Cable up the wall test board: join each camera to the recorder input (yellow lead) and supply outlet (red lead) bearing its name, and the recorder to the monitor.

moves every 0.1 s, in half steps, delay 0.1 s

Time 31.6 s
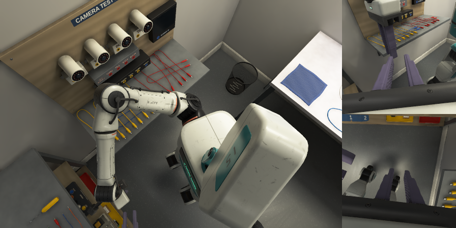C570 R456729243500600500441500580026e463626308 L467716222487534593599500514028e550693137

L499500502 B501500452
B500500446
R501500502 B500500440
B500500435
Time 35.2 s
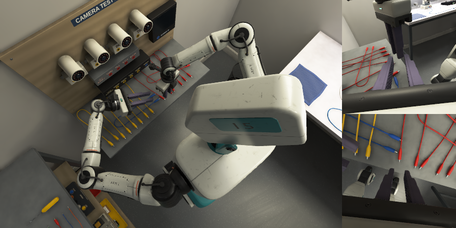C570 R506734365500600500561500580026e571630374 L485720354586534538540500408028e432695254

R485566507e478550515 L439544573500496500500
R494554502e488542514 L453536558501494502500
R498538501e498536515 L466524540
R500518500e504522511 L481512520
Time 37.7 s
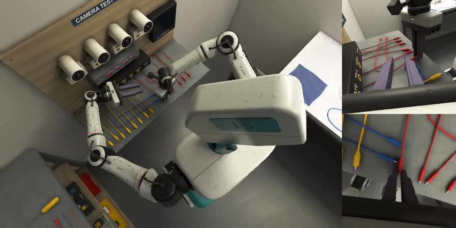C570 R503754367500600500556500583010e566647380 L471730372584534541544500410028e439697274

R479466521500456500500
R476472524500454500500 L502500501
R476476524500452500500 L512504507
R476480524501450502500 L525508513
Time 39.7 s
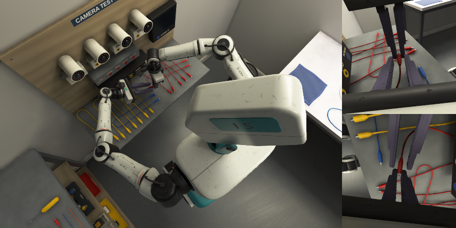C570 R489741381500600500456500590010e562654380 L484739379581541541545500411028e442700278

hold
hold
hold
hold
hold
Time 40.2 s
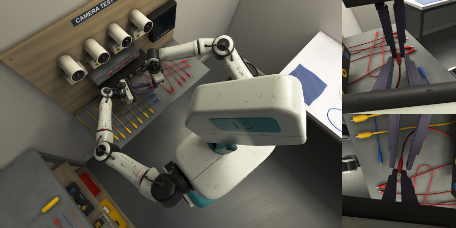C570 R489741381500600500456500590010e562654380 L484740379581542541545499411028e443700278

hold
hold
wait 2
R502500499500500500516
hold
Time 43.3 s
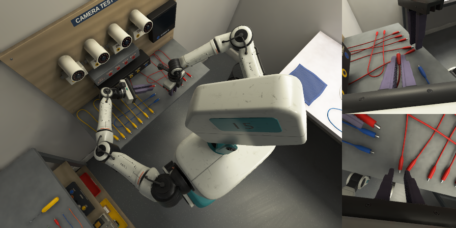C570 R515752376500600500563500578026e579647386 L484740379581542541545499411010e443700278

R499516498
R500514500
R501512502e504520507
R500512500e507524508
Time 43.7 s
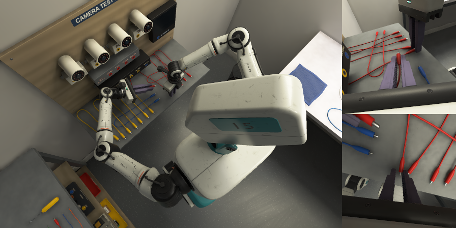C570 R514756376500600500563500578017e578649386 L484740379581542541545499411010e443700278

R500512500 L500500500
hold
R501504502500498500483
hold
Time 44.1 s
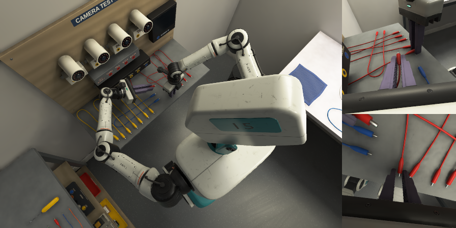C570 R514758376500600500563500578017e578653387 L484740379581542541545499411010e443700278

R500500500
hold
hold
hold
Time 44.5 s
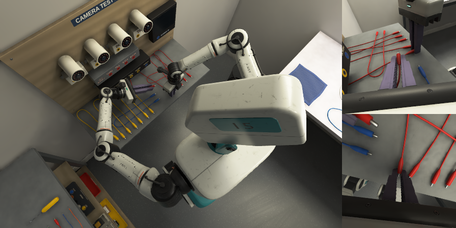C570 R514758376500600500562500578010e578653387 L484740379581542541545499411010e443700278

R500490500 L499496502503492497500
R500470500 L498488507510480493500
R497448503500490500500 L496478507515468487500
R492436509500472500500 L495470510517458482500
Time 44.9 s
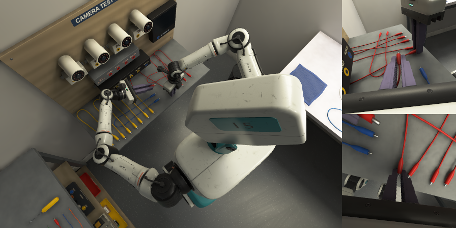C570 R514755376500600500562500578010e579651387 L484739380579539547551501414010e441702274

R490432514500456500500 L493466511518450478500e489532411
R486432517500446500500 L491464511516448476500
R486436517502442499500 L486466510512446478500
R485442519504442501500 L486466510506446479500
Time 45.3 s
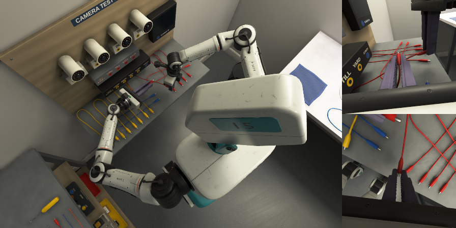C570 R513742378499600500542500591010e582646386 L483733382565523573575501434010e438708256

R485448519509442501500 L486464510502446480500
R487454519511442503500 L486462510499444482500
R484460517514442504500 L481462506495444485500e467418535
R486466517514442506500 L473468502490444488500
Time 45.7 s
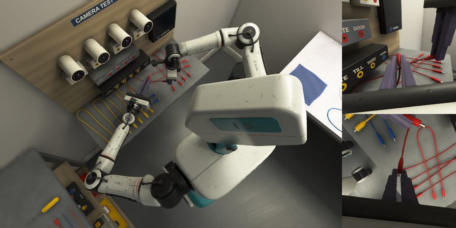C570 R509729382497600505493494600010e584643385 L481724384528512595596488473010e434702251

R484468517515442508500e518486499 L475474501486444494500
R484470517517444507500 L475472501483442499500
R486474517517444509500 L475474499480442504500
R484476515516444512500 L472478498480444508500
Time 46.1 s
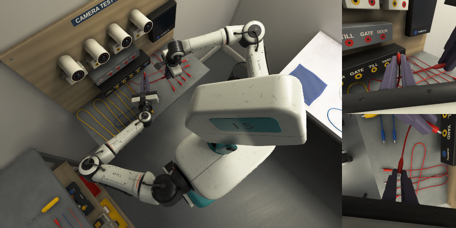C570 R506721386488598514453482586010e587640385 L475717384488521597597482516010e433692264

R484476515515444514500 L468482499480444510500
R483478514514446517500 L463486501482442510500
R483482514512446519500 L458490513484450509500
R485484513511446522500 L447492531488464508500
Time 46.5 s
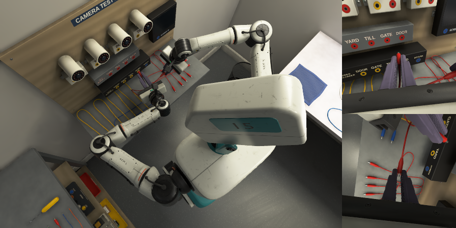C570 R502716389471594517425467557010e596642387 L469714383449532580583494555010e443690285

R485486513509446522500e557528510 L445496540493480504500
R485486511509446522500 L455498539
R486488510508452520500 L473500527
R490490507508462519500 L489500512
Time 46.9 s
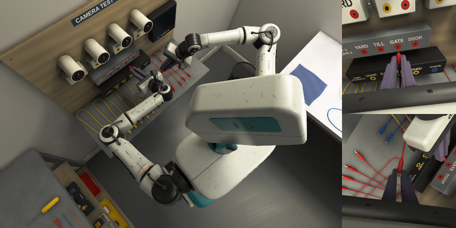C570 R499713392451587508416450520010e607648389 L459713391435535567572501570010e449688293

R495492504505474511500
R498496501504488505500 L500498500
hold
hold
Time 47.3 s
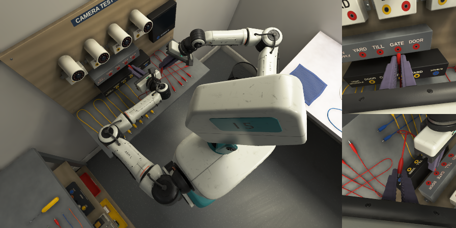C570 R498711393442582501418442501010e612653390 L457713392435534568572500569010e448688293

hold
L495498506502498501500
L492494509505496503500
L491496511503498503500
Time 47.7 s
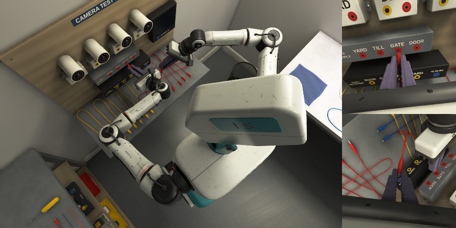C570 R498711393442581501419442501010e612653390 L457713393434533568572500570010e449688293

L490500509
L490500509
L492498509
L494498506
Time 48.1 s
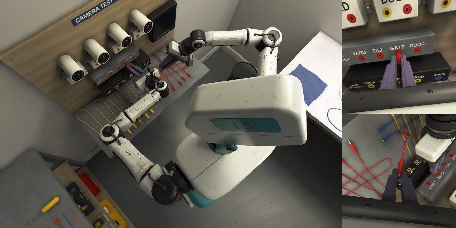C570 R498711393442582501418442501010e612653390 L455712395433532567571500570010e449688294

hold
hold
L492500507
L486498510
L485498513
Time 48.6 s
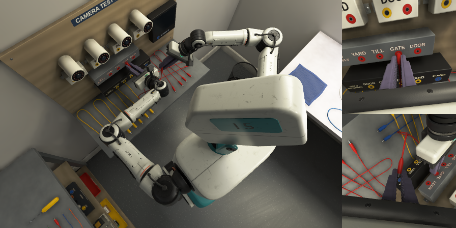C570 R498711393442581501419442501010e612653390 L454712395433532567571500570010e449688294

L482498516
L481498514
L478498517
hold
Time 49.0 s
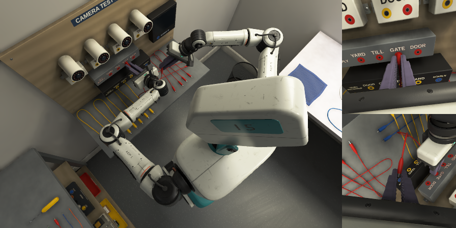C570 R498711393442581501419442501010e612653390 L454712396434533567571500570010e449687294

hold
L485500511
L490500507
L497500503
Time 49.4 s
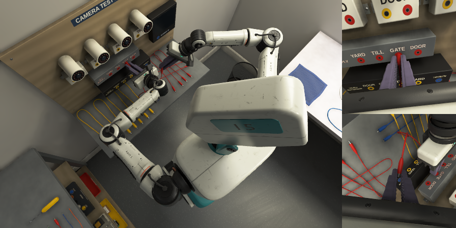C570 R498711393442581501419442501010e612653390 L454712396434533567571500570010e449687294

L501500498
hold
hold
hold
L501500498500500500514
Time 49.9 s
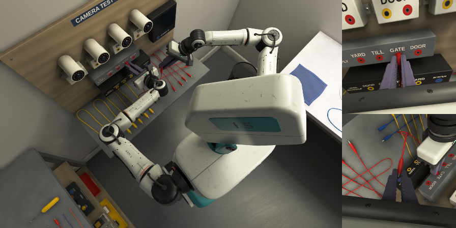C570 R498711393442582501418442501010e612653390 L454712396434532568571500570010e449688294

hold
hold
hold
hold
hold
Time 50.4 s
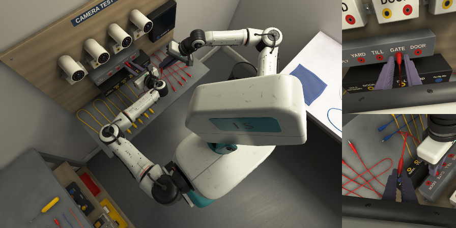C570 R498711393442582501418442501010e612653390 L454712396434532568571500570024e449688294

L508500493
L521496479
L535490464
L545480455
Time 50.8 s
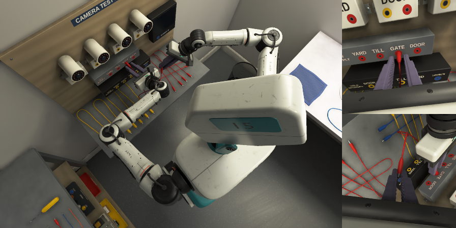C570 R498711393442582501418442501010e612653390 L456712394434532568571500570024e449688293

L557472453500506500504
L569466460500520500500
L577468472498536501500
L580476488498550499500
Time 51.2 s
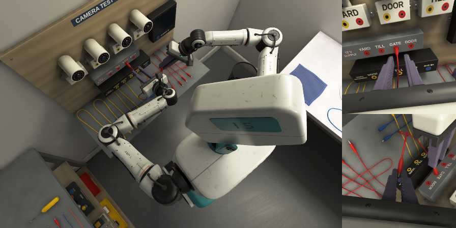C570 R498711393442582501419442501010e612653390 L466707385437532570574500567027e448687292

L580482496498556499500e458476452
L581484498498558499500
L580486501498558499500
L576492502498556499500
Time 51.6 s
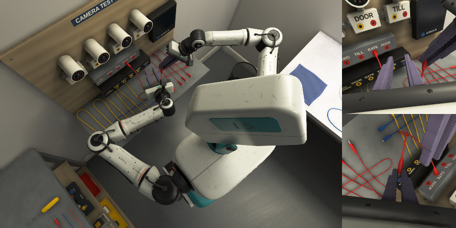C570 R498711393442581501419442501010e612653390 L485702382471533590595500530028e440682283

L561504506500544500500
L534520517500524500500
L514522517499510498500
L503512510
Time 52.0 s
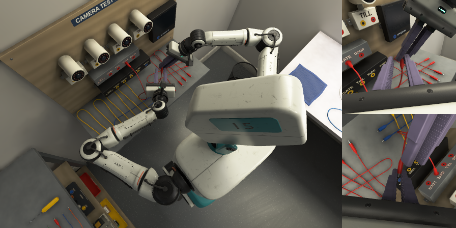C570 R498711393442582501418442501010e612653390 L498703384500534594600500500028e436681277

hold
hold
hold
L500512506500502500500
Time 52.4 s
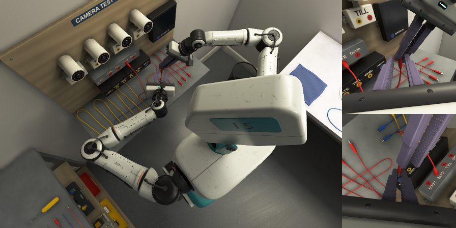C570 R498711393442582501418442501010e612653390 L498704385502534594600500498028e436682277

L501524510500504500500
L501526510
L503522510501502502500
L500518508
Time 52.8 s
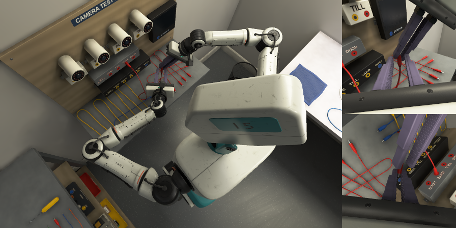C570 R498711393442582501418442501010e612653390 L499709387503534594600500496028e437684277

L500514508
hold
L501502502500500500472
hold
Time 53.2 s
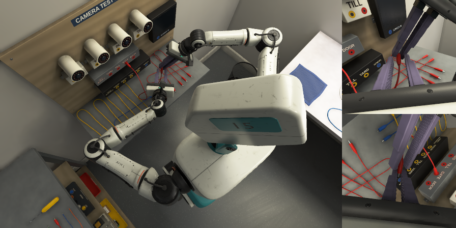C570 R498711393442582501418442501010e612653390 L499711388504534594600500496028e437686278

hold
hold
hold
hold
hold
